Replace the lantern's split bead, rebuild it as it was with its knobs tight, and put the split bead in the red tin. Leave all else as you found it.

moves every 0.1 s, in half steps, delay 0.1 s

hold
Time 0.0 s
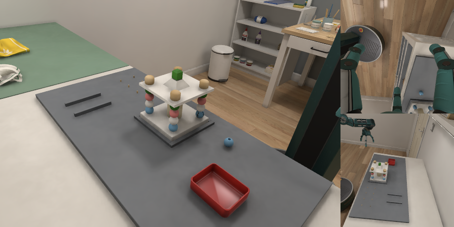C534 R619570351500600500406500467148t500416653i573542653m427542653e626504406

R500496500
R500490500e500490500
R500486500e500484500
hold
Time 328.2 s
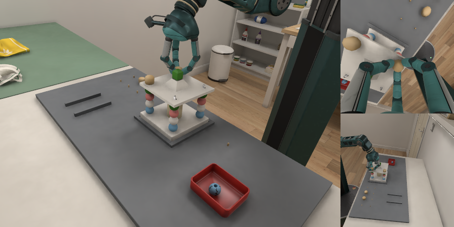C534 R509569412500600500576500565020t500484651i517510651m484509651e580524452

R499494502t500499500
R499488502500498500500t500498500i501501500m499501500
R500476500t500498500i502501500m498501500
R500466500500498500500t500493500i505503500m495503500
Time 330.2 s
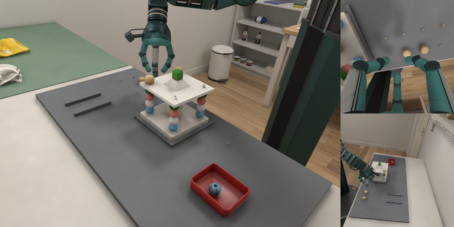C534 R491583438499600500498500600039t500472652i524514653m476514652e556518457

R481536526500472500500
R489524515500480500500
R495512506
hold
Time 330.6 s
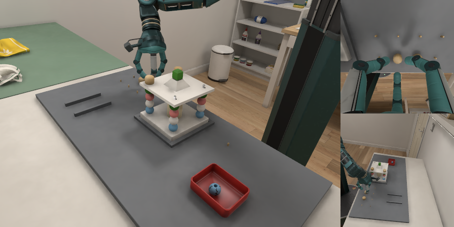C534 R487590444500600500478500598039t500472652i524514653m476514652e546513459

hold
R500500500500500500500
R500500500
hold
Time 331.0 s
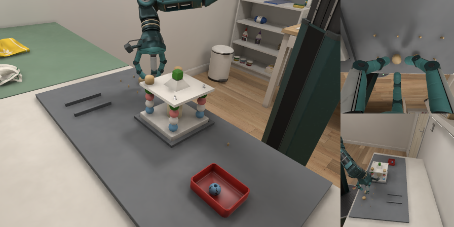C534 R487591444499600500477500597039t500472652i524514653m476514652e546513459

R501508498500498500500
R502518496
R501522498
R500522500t500502500i497498500m502499500
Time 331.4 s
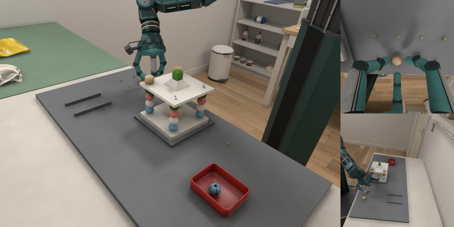C534 R487593444500600500476500597039t500472652i524514653m476514652e545513459

R500520500t500508500i492496500m507496500
R500518500t500502500i498499499m502499499
R500514500t500506498i492495497m509495497
R500510500t500503500i496498500m503498500
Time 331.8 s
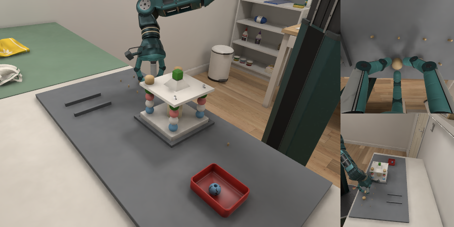C534 R487597444500600500476500597029t500477652i520511653m480512652e543511459

R500506500
Rt500499500i501500500m499500500
Rt500505498i493496496m508495496
Rt500510495i486492492m515491492
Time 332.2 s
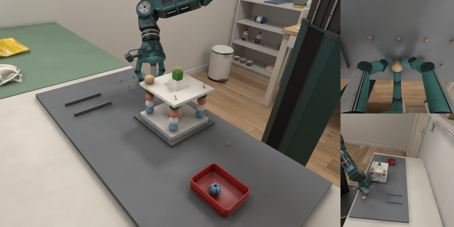C534 R487598444499600500476500597024t500479652i517510653m482510652e541510459

Rt500508496i489494494m511494494
Rm510494495
R500498500
R500494500499500497500
